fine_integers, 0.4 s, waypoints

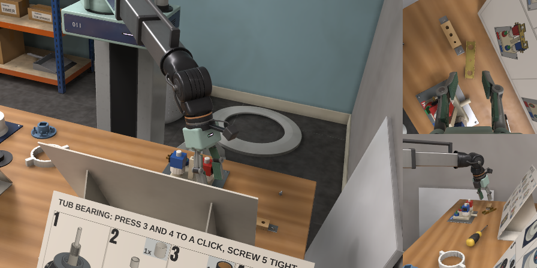R 703 584 97, 18 33 -93, 90 -44 2, 46. Base. Camera 1582 765 752, -83 -20 -51, -28 96 8
70311,58427,9670,-24676,-15555,-4973,4563,0,0,0

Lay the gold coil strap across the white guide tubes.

70470,58668,1986,-25211,-14534,-4938,4566,0,8,4
